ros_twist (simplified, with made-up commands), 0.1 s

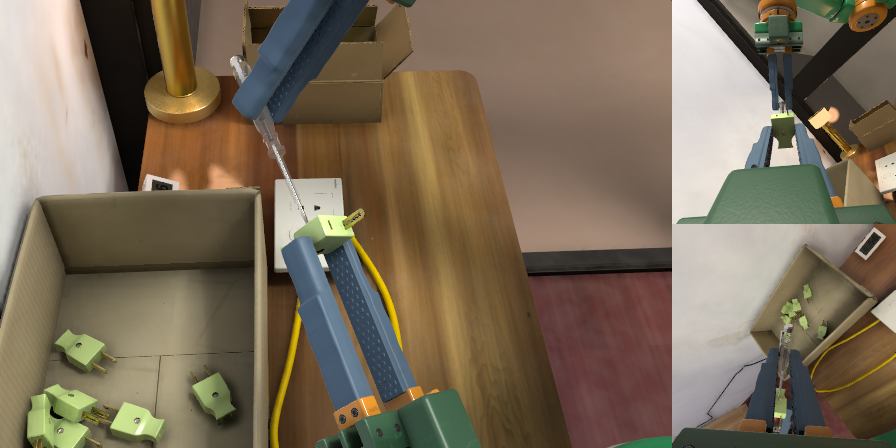R 442 -144 304, 56 26 -79, -63 -48 -61, 12. L 410 -46 262, 32 -90 31, -68 -44 -58, 25. Camera 423 257 642, -4 -66 -75, -100 5 1

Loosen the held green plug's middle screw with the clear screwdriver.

right_twist: {linear: {x: 0.000, y: 0.000, z: 0.000}, angular: {x: 0.00, y: 0.00, z: 0.00}}
right_gripper: {position: 0.000}
left_twist: {linear: {x: -0.004, y: 0.001, z: 0.004}, angular: {x: -0.73, y: 1.97, z: -0.70}}
left_gripper: {position: 0.000}
